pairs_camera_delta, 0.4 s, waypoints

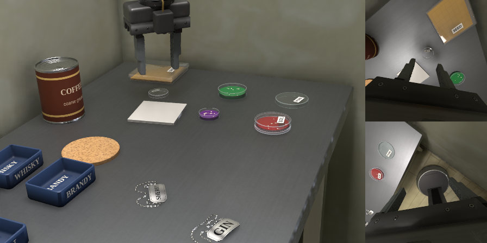R 359 -150 854, 4 91 42, 93 -18 31, 110. L -45 -107 990, 1 86 51, 93 -19 31, 54. Camera 1204, -4 -91 -42

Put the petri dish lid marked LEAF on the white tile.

R: position x=+0 y=+0 z=-1 | L: position x=-4 y=+17 z=+32 rotation rx=+1.5 ry=-0.4 rz=+0.7
